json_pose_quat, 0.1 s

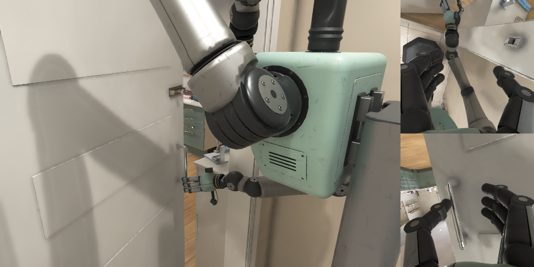R 576 -117 963, 93 12 -34, -9 99 11, 48, tips 0 -35 145, 23 31 146, 0 31 146, -23 31 146. L 329 -93 1397, 26 -32 -91, 20 -90 38, 83, tips 0 54 145, 23 -47 147, 0 -47 147, -23 -47 147. Camera -165 587 1528, 66 -68 -32, -71 -70 1
{"right": {"position": [0.576, -0.117, 0.963], "rotation": [0.570, -0.004, 0.818, 0.071], "gripper": 0.048, "thumb": [0.000, -0.035, 0.145], "index": [0.023, 0.031, 0.146], "middle": [0.000, 0.031, 0.146], "ring": [-0.023, 0.031, 0.146]}, "left": {"position": [0.329, -0.093, 1.397], "rotation": [0.180, 0.970, 0.123, 0.109], "gripper": 0.083, "thumb": [0.000, 0.054, 0.145], "index": [0.023, -0.047, 0.147], "middle": [0.000, -0.047, 0.147], "ring": [-0.023, -0.047, 0.147]}}

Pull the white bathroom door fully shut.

{"right": {"position": [0.586, -0.132, 0.981], "rotation": [0.628, 0.001, 0.777, 0.039], "gripper": 0.045, "thumb": [0.000, -0.035, 0.146], "index": [0.023, 0.032, 0.146], "middle": [0.000, 0.032, 0.146], "ring": [-0.023, 0.032, 0.146]}, "left": {"position": [0.331, -0.101, 1.378], "rotation": [0.225, 0.955, 0.156, 0.115], "gripper": 0.075, "thumb": [0.000, 0.050, 0.145], "index": [0.023, -0.042, 0.147], "middle": [0.000, -0.042, 0.147], "ring": [-0.023, -0.042, 0.147]}}
